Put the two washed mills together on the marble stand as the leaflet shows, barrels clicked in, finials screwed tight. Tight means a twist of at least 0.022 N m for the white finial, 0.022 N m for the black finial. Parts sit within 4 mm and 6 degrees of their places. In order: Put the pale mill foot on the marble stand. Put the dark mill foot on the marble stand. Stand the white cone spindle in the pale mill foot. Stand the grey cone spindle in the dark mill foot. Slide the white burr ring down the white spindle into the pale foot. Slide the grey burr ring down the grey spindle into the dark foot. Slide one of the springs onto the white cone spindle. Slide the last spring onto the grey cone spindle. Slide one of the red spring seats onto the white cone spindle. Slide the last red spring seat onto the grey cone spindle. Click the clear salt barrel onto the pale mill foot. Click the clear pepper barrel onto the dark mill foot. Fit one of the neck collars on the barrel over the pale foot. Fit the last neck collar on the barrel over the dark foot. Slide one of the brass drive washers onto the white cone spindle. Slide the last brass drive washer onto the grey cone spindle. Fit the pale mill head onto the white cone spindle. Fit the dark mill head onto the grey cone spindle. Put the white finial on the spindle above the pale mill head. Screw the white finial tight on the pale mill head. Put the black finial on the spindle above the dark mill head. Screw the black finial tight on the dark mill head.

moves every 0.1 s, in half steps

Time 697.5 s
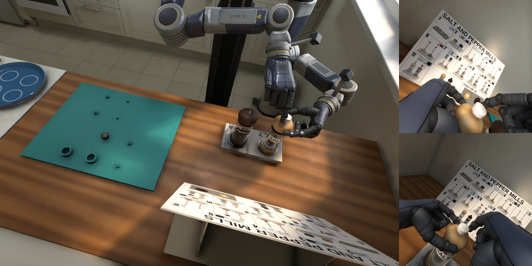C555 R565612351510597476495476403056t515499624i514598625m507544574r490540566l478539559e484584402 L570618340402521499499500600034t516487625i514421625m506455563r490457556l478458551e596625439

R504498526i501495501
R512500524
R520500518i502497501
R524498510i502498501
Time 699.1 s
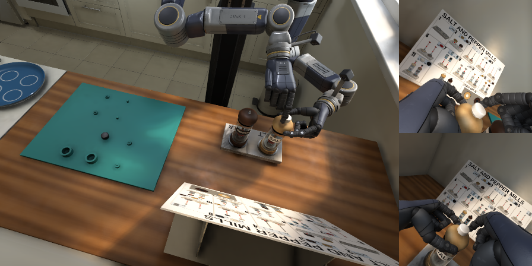C555 R565613351510597476495476403057t515499624i514598625m507544574r490540566l478539559e484584402 L570618340402520499499500600033t515487624i514421625m506455563r490457556l478458551e596625439

R500498526i500495501
R510500524i501495501
R518500520i502496501
R524500514i503497501
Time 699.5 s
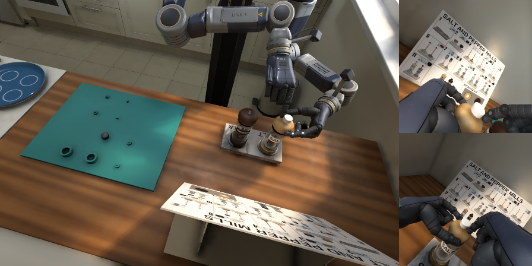C555 R567613355510597476495476403054t515499624i513592626m507544574r490540566l478539559e486585403 L570618339402521499499500600033t515486624i514421625m506455563r490457556l478458551e597625439

R526498502
R524498494
R520498494i501502499 Lt500470493i504530493
R518496496500498502500i500504499
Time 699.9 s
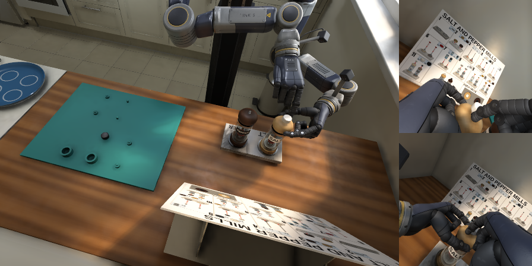C555 R572613354510597476496476403053t515499624i516592626m507544574r490540566l478539559e491584402 L570618340402520499499500600033t515486624i514421625m506455563r490457556l478458551e596625439

R510480496506488504500i500504499
R500464490512476508500i499502500
R490464478514468510500e476468486
R484474466514468510500e474466486
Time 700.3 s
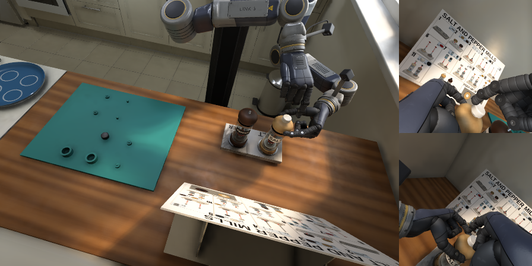C555 R572607350507599486515485402055t515499624i515595625m507544574r490540566l478539559e490579400 L570618340402521499499500600033t514486624i514421625m506455563r490457556l478458551e596625439

R480480458514470508500
R480484458514470508500
R482486460514468510500
R486486466512470508500
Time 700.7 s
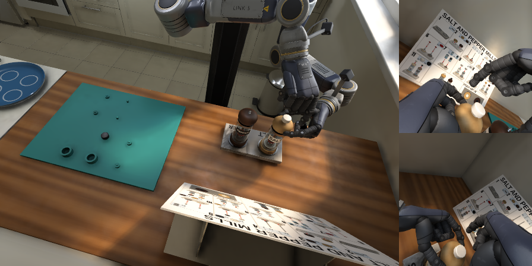C555 R568604341502600498538497407055t515499624i515594625m507544574r490540566l478539559e487572398 L570618340402520499499500600033t514486624i514421625m506455563r490457556l478458551e596625439

R492492482508482504500
R496496498502494502500
R498498504
hold
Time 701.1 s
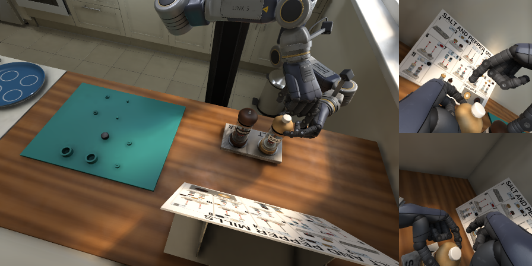C555 R568603340500600500543500410055t515499624i515594625m507544574r490540566l478539559e487571397 L570618340402520499499500600033t514486624i514421625m506455563r490457556l478458551e596625439

hold
Rt500499500i501502500m499500505
Rt500495500i504506500m499503522
Rt500492499i507509499m498525542
Rt500491499i507508499m500549542
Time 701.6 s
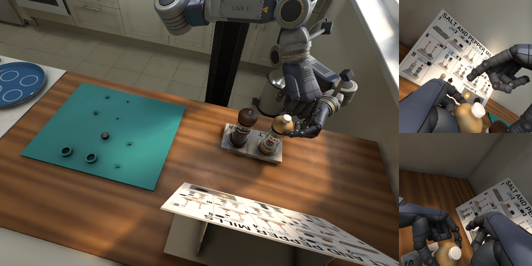C555 R568603340500600500543500410061t515496624i518599625m506544590r490540566l478539559e487571397 L570618340402520499499500600033t514486624i514421625m506455563r490457556l478458551e596625439

Rm500556525
Rm502535507
Rt500499500m501517501
Rm501506500
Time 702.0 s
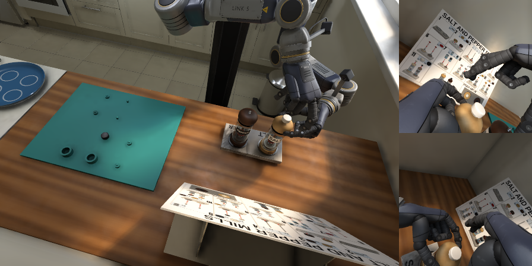C555 R568603340500600500543500410096t515488623i523606624m506603625r490540566l478539559e487571397 L570618340402520499499500600033t514486624i514421625m506455563r490457556l478458551e596625439

R498500502t500504501i500496501m500494500
R498508502t500512501i500488501m500489499
R498516502500494500500t500513501i500487501m500489500
R498512502500462500500t500512500i500489500m500488500e482500500
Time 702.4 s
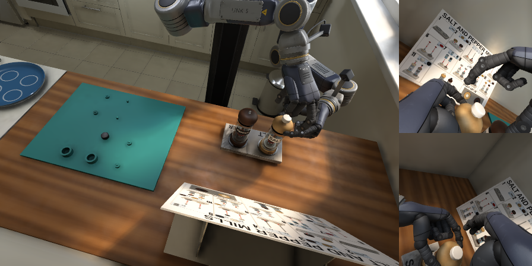C555 R568605340500600500544500410080t515499624i523594626m506595625r490540566l478539559e487572397 L570618340402520499499500600033t514486624i514421625m506455563r490457556l478458551e596625439

R498504502500428500500t500512500i500490500m500488500e478494498
R498498502500414500500t500513500i500490500m500488500
R498498502500412500500t500512500i500490500m500488500
R500498502500414498500t500511500i500489500m500488500
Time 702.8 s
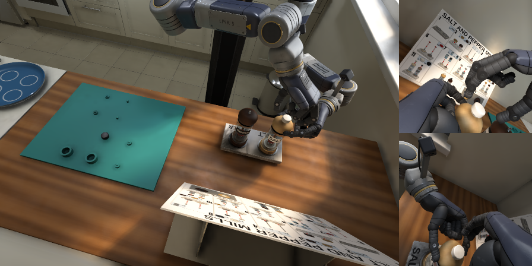C555 R568606340499600501586501450051t515514624i523581626m506579625r490540566l478539559e485571397 L569618340402521499499500600033t514486624i514421625m506455563r490457556l478458551e596625439

R500496502500422498500t500510500i500488500m500490500
R498498502498430500500t500508500i500494500m500495500
R498498502498436500500t500503500i500495500m500497500
R498508504498456500500
